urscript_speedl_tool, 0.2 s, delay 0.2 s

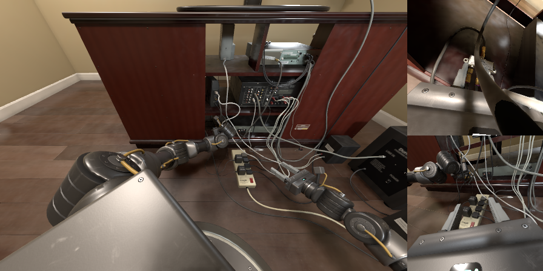R 344 520 369, -43 24 87, 90 0 44, 60. L 94 592 729, -16 61 78, 94 -14 31, 32. Head 45 41. Camera 617, 0 66 75, 100 0 0

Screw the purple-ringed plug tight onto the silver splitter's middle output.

speedl(in_tool([0.000, 0.000, 0.000, 0.00, 0.00, 0.00]), a=5) # right
rq_move(117) # right
speedl(in_tool([-0.006, 0.006, 0.005, 0.17, 0.00, 0.22]), a=5) # left
rq_move(181) # left
set_head([0.00, 0.00])
